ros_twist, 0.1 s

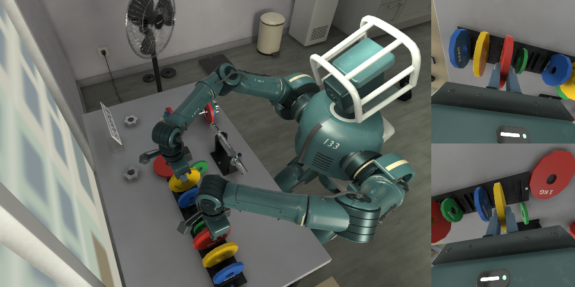R 553 -94 968, -14 0 -99, 1 -100 0, 12. L 544 113 964, 0 0 -100, 2 -100 0, 13. Base. Camera 686 426 1732, -28 -59 -75, -90 43 1

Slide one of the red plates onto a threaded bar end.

right_twist: {linear: {x: -0.013, y: 0.000, z: -0.001}, angular: {x: 0.00, y: 0.00, z: 0.00}}
right_gripper: {position: 0.000}
left_twist: {linear: {x: 0.000, y: 0.000, z: 0.000}, angular: {x: 0.00, y: 0.00, z: 0.00}}
left_gripper: {position: 0.000}
cmd_vel: {linear: {x: 0.000, y: 0.000}, angular: {z: 0.00}}
